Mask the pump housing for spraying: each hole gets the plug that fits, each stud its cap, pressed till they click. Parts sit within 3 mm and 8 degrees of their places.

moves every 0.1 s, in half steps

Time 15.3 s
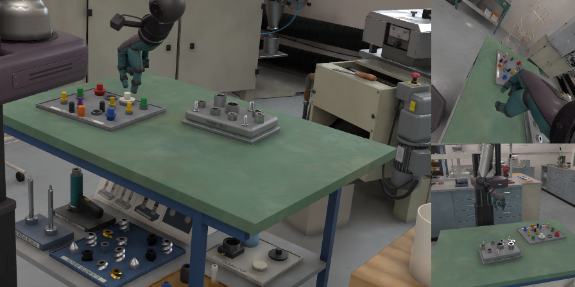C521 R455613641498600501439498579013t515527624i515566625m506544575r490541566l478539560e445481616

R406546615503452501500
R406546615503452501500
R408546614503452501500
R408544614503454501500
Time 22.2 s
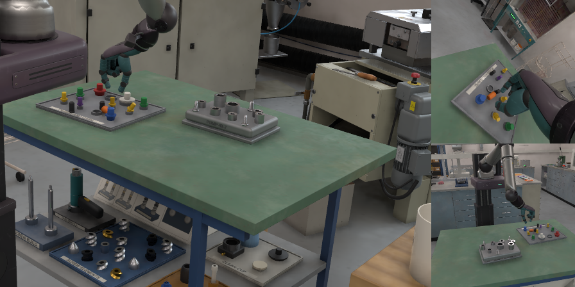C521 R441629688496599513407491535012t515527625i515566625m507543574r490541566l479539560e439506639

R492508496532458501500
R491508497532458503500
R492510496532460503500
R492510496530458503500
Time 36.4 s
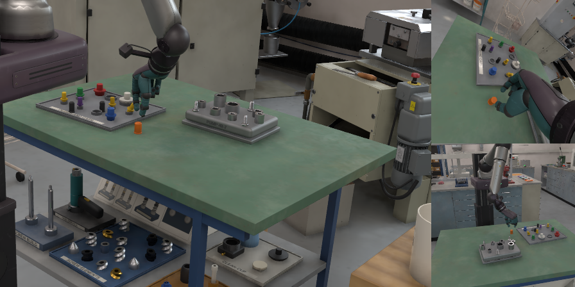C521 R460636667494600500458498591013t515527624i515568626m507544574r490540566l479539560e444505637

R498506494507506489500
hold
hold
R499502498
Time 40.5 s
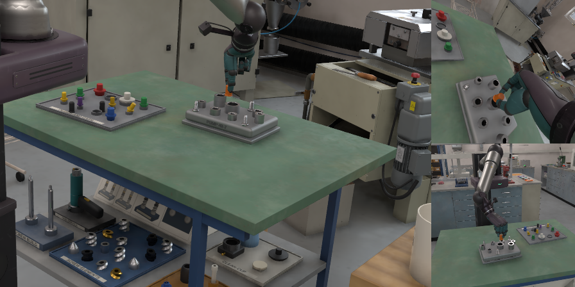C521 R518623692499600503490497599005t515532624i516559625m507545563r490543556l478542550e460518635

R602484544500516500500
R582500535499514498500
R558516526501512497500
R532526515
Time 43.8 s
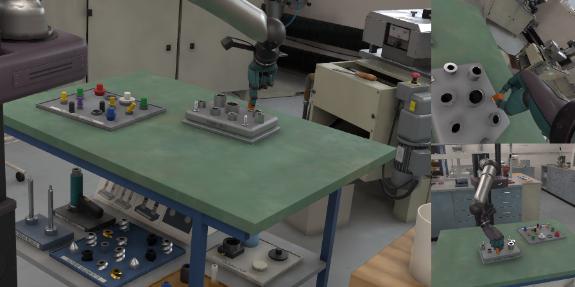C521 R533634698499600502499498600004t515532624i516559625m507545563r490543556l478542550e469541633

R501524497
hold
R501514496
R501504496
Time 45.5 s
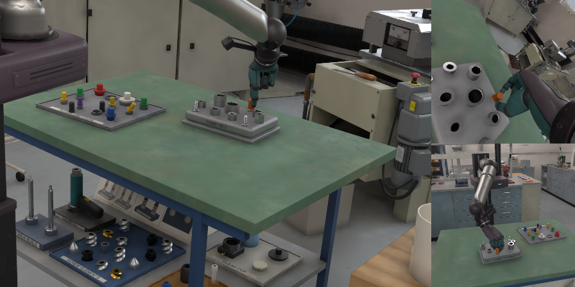C521 R533634698499600502499498600012t515527624i516564625m507545563r490543556l478542550e469540633

Ri500502500m500499505r500498504l500499503
Ri500502500m500497506r500499503l501498506
R497496499m500499506r500499506l501499504
R499490498i499502500l501498503
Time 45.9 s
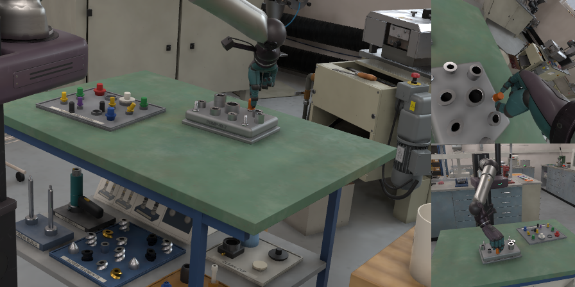C521 R533634698499600502499498600013t515526624i516566625m507543570r490541562l478540556e469540633

R497476499m499501504l501499503
R491452499501498502500r500500502
R472438496504494505500t500501500m500500503r500500503l500500503
R433444493506488513500t500510498i501491498m500500501r500500501l500500501
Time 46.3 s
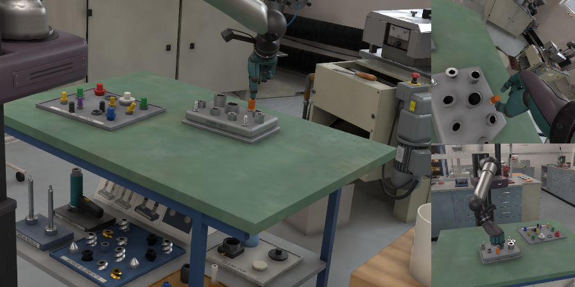C521 R531628698498600503498497600013t515527624i515567625m506543573r490541565l479539559e468536633

R395466491508484520500t500502500i500499500m500500502r500500501l500500501
R367488489510480524500t501511498i502490498m500500499r500500499l500501499
R354504489511480528500t500498501i500502501m500500501r500500501l500500501
R350512490511478528500t501508498i501492498m500500499r500500499l500500499
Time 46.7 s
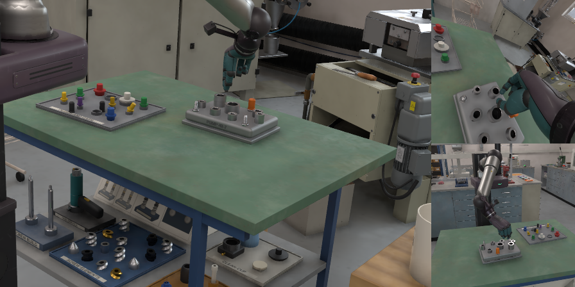C521 R511626697485599507489491599003t516534623i516561624m506543573r490541566l478539559e463526635

R348516488511478528500t499498501i499502501m500500501r500500501l500500501
R348516490511478528500t499496501i499503501
R348516488509478529500
R348516490511478528500
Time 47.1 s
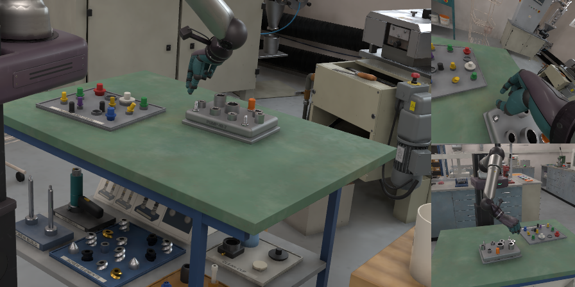C521 R487628696470595510479483596007t515531624i515563625m506543574r490541566l478539560e459521637

R354516489511480528500
R363516490510480526500
R378516492508482525500
R399520491507484521500
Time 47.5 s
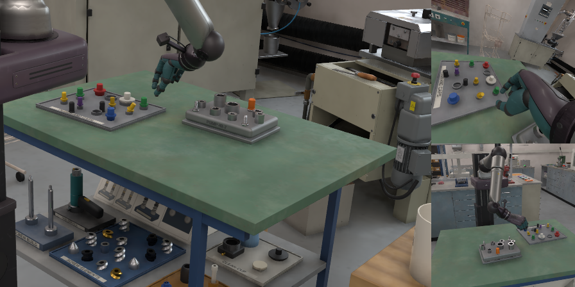C521 R466631696457589511472475593008t515530624i515563625m506543574r490541566l478539560e456521638

R420524493505488517500
R450528494505492511500
R474526496504494507500
R489520497
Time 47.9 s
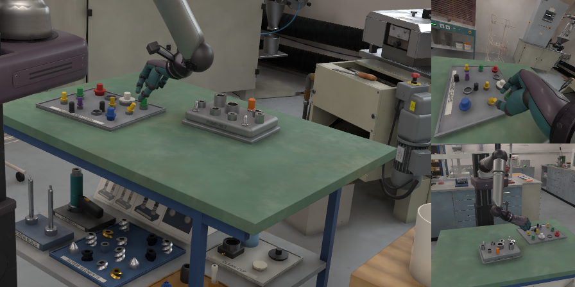C521 R458635695451586511469471590008t515530624i515563625m506543574r490541566l478539560e455525639

R497512497
hold
hold
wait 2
R496506499
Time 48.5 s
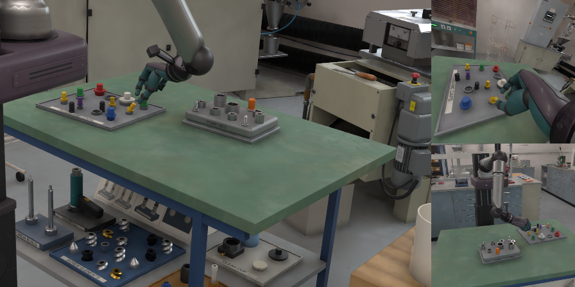C521 R457636695450586511469470590008t515530624i515563625m506543574r490541566l478539560e456527640

R490518501
R484528501
R482534501t500504500i500497500
R482530501t500505500i500496500
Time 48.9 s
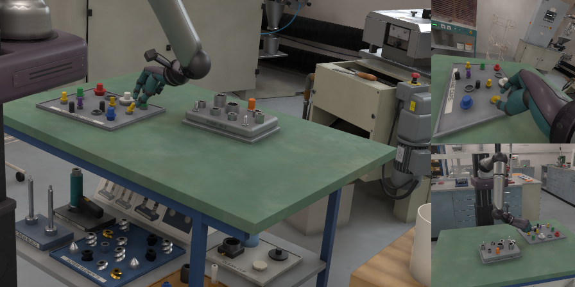C521 R455640696450586511469470590007t515531624i515563625m506543574r490541566l478539560e456530640

R485526500t500505500i500496500
R489514499t500505500i500496500
Rt500504500i500496500
Rt500502499i500498499
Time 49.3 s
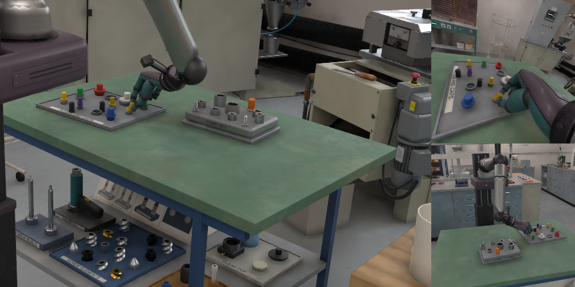C521 R454643696450586511469470590000t515536625i516559626m506543574r490541566l478539560e455532641

Rt501506498i501494498m500500498r500500498l501500498
Rt501510496i502490496m500500497r500500497
Rt501512496i502488496m500500497l501500497
Rt501512496i502488496m500500497r500500497
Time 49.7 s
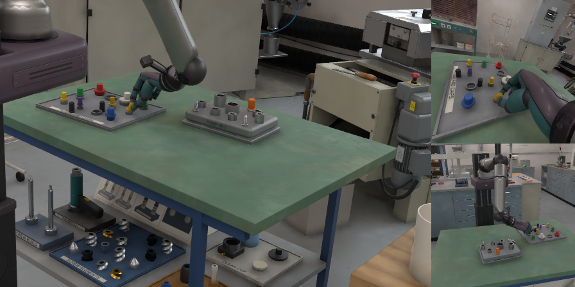C521 R453643696450586511469470590000t515537624i516558625m506543572r490541564l479539558e455532641

Ri502488496m500500497r500500497l501500497
Rt501513496i502488496m500500497
R501494497m500500497r500500497l500500498
R501488497i502487495m500500497l500500498
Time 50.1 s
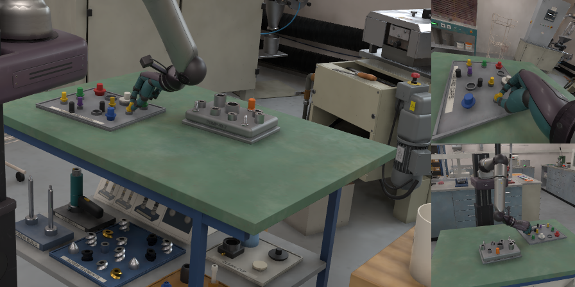C521 R453643696450586511469470590000t515537624i516558625m507544568r491540560l479539555e455532641

R505466496t502513495m500500497r499500497l500500498
R511444495499498496500m500500497l500501498
R540432488499496490500t502514495i503486495r500501498
R573436479499492482500m500501498l500501499
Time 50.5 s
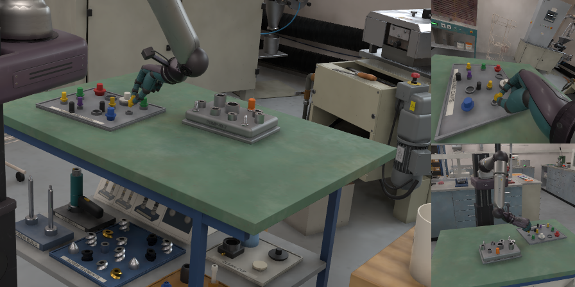C521 R455637695452587511468471590000t515537624i516557625m507544564r490541558l479540552e454526640

R606448469499488477500r500501499l500501499
R625458463500486473500t501515495i501485494m500501499r499501499
R632466461499486471500l500501499
R634470461499486471500t502515494r500501499
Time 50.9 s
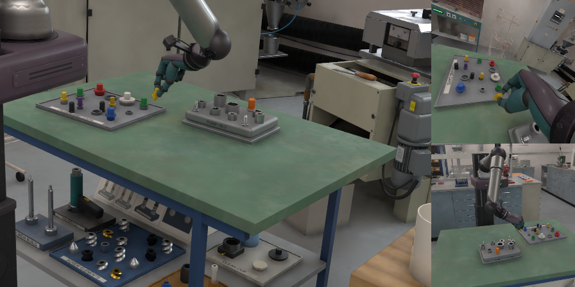C521 R473630690463593508459476588000t515537624i516557625m507545563r490542556l478541551e457522637

R636472458499486471500r500501499
R634474459499484471500
R634474459499486471500
R631474462499486471500
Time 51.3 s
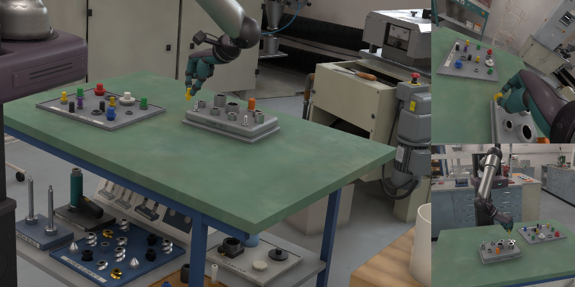C521 R494626684477597505449484584000t515538624i516557625m507545563r490543556l478542551e463522634

R625476463500486473500
R617482464499488475500
R596496470499490477500
R574512475499490482500
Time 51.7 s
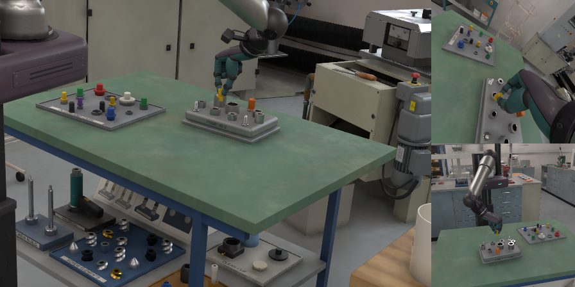C521 R513623678491600503442492581000t515538624i516557625m507545563r490543556l478542551e469526631

R545524484500492485500
R522530491501494489500
R509524495
R501516497
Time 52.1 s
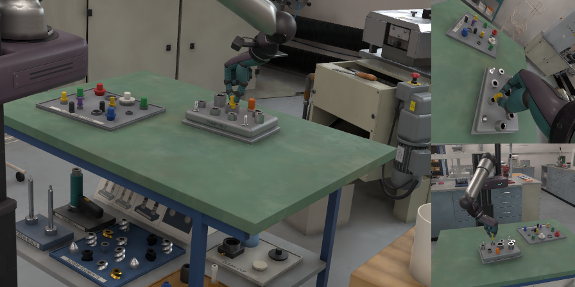C521 R519627677497600503438496579000t515538624i516557625m507545563r490543556l478542551e471530630

hold
hold
hold
hold
R500500500499500503500
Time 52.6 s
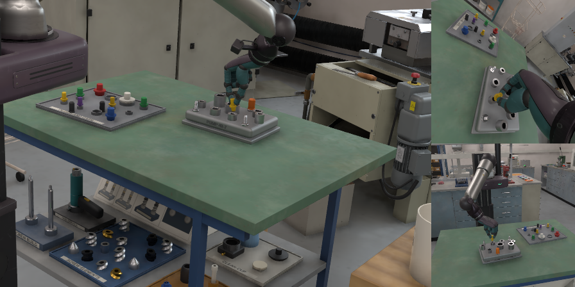C521 R519628677498600503438496579000t515538624i516557625m507545563r490543556l478542551e471531630

R502500499497500505500
R504502501497500511500
R504504501495500518500
R504504501496500520500
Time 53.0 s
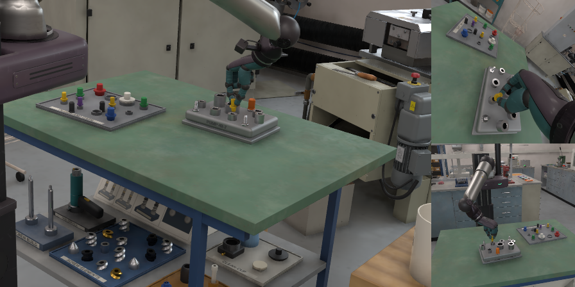C521 R520629677491600501438494579000t515538624i516557625m507545563r490543556l478542551e473534628

R503502501496500516500
R500500500499500511500
hold
hold
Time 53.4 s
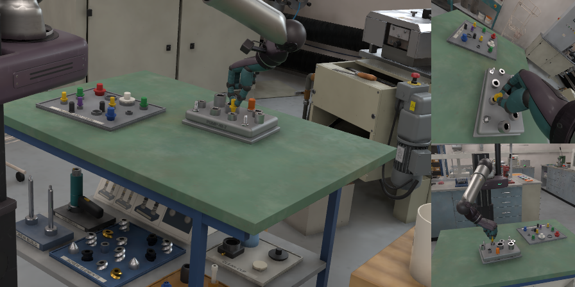C521 R520629677485599500439491579000t515538624i516557625m507545563r490543556l478542551e476540626

hold
R499500498
hold
hold
hold
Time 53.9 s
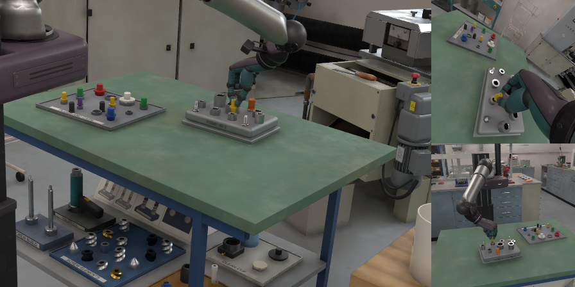C521 R520629677485599500439491579000t515538624i516557625m507545563r490543556l478542551e477540626

R499500498499500503500
R499504498499500504500
R499508498
R499508498
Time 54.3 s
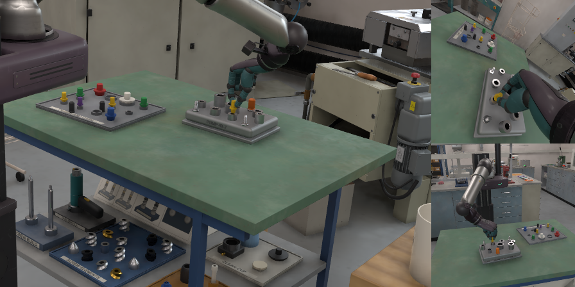C521 R520630677483599500439490579000t515538624i516557625m507545563r490543556l478542551e477542625

R499510496
R497510497
R497510499
R497510499
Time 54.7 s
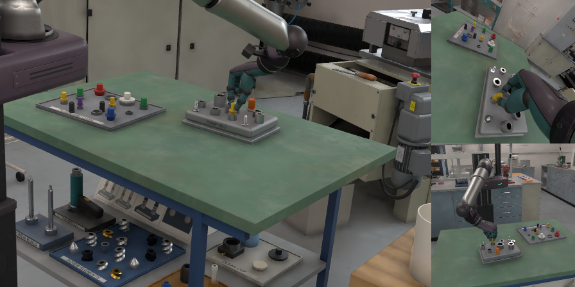C521 R520632677483599500439490579000t515538624i516557625m507545563r490543556l478542551e478544625

R499508498
hold
hold
hold
R497500499498500501500t502516494i503483493r500501500
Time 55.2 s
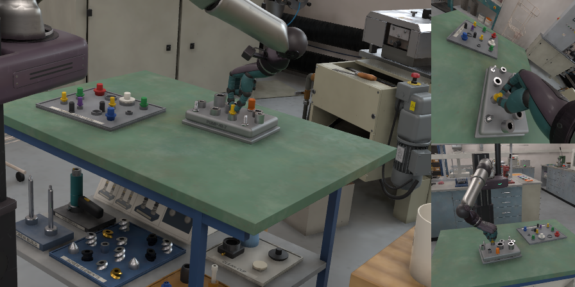C521 R520633677483599500439490579000t515538624i516557625m507545563r490543556l478542551e478545624

R497508499t502517494i503482493
R499518498t502518493
R499526498t502516494i503484493
R497532497
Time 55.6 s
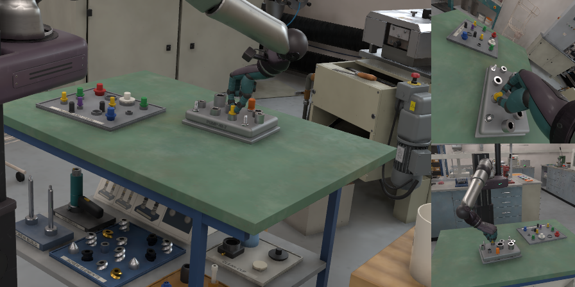C521 R521634677483599500439490579000t516539623i516557625m507545563r490543556l478542551e479547624

R497532497t501517494i503483493
R494532495
R494520495
R494508495
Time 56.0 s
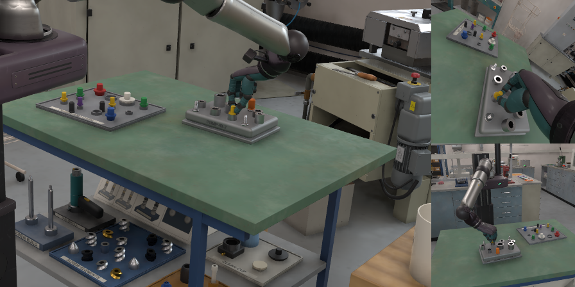C521 R521635677483599500439490579000t517540623i516557625m507545563r490543556l478542551e479549623

R492498496
R492490496
R493488498
R495488497
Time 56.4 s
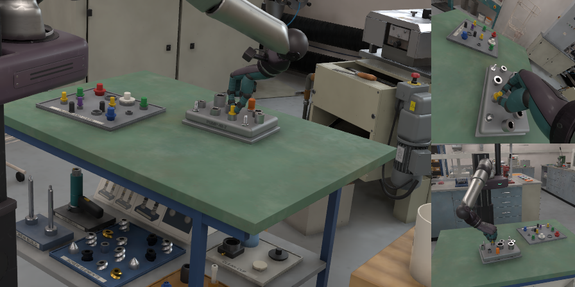C521 R521634677483599499439490579000t516539623i516557625m507545563r490543556l478542551e478547624

R495490497
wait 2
Rt501510496i502489496
R495496497t500502499i500498499
R495498497t500498500i500502500
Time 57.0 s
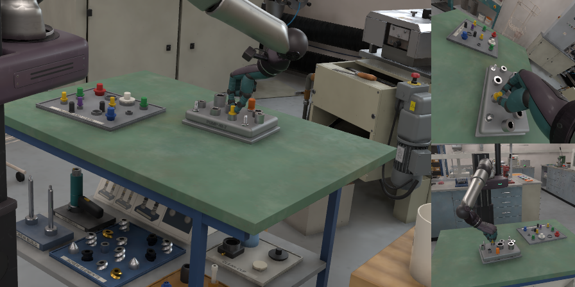C521 R521634677483599499439490579000t516539624i516558625m507545563r490543556l478542551e478546624

Rt500496500i499503500
R496500499t501496500i500504500
hold
Rt500497500i500501500m500500502r500499502l500499501
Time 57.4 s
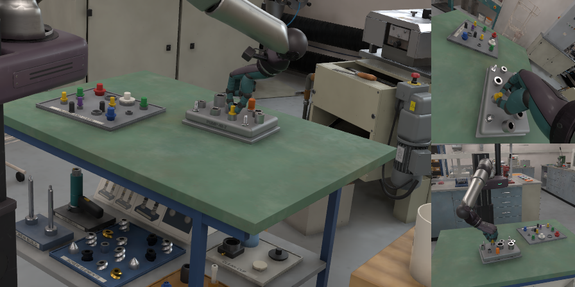C521 R520634677483599499439490579004t516534624i516563625m507545563r490543556l478542551e478546624

Rt499497500i499501500m500498504r500497503l500498504
Rt499497501m500499507r500496505l500499503
R497496499t500496501i500502500m500500504r500499506l501499505
R497490499t500497501i500501500m500500503r500500505
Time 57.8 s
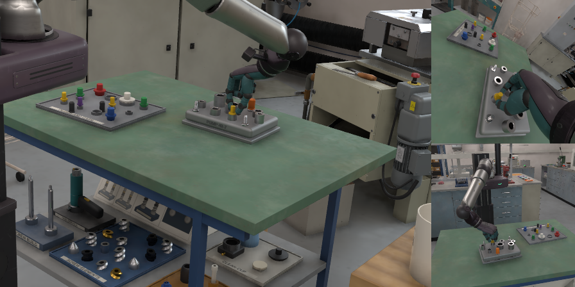C521 R520634677483598499439490579008t515531624i515564625m507544569r490540561l478540555e478546624

R497478499t500498500m499500502l500500503
R493454498r500500502l500500502
R478440503502500499500m500500502r500500502l500500502
R443442511501500497500m500500502
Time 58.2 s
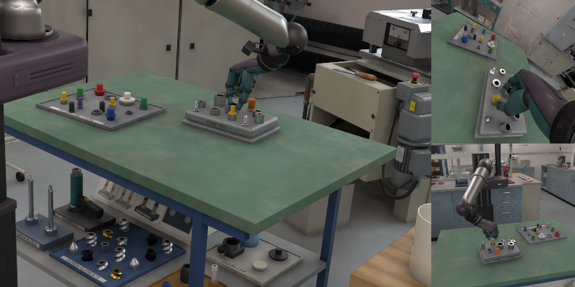C521 R520629677483599499439490579010t515529624i515565625m506543571r490540565l478540558e477541626

R405460519503500495500m500500502
R377480523500500494500m500500502l501499501
R363496526502500493500m500500502
R360506527500500494500
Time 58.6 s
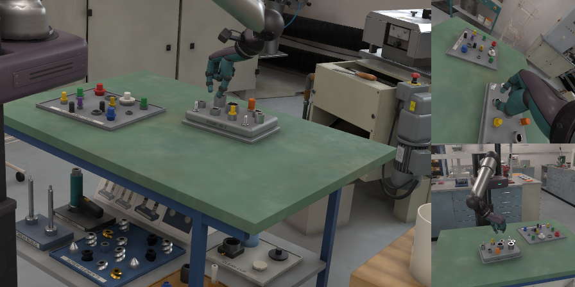C521 R504624681486599501439491579010t515529624i515565625m506543573r490540566l479539560e465526634

R360510527500500494500
R360512527500500494500
R359512525502500493500
R357512525502500493500
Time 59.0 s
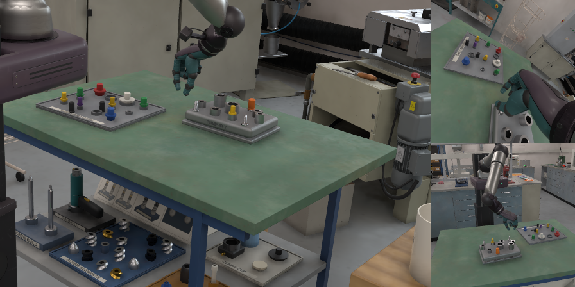C521 R483626686489599501439493579010t515529624i515565625m506543574r490540566l479539560e450517640

R359512525502500493500
R360512527500500494500
R360512527500500494500
R362510526502498493500
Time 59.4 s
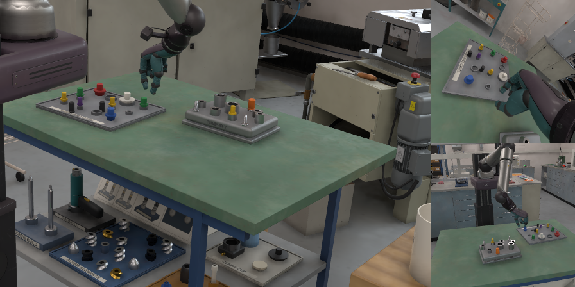C521 R461629691493600502439494579010t515529624i515565625m506543574r490540566l479539560e437511643

R367512524
R375512524502500493500
R389514520
R407516516501500496500
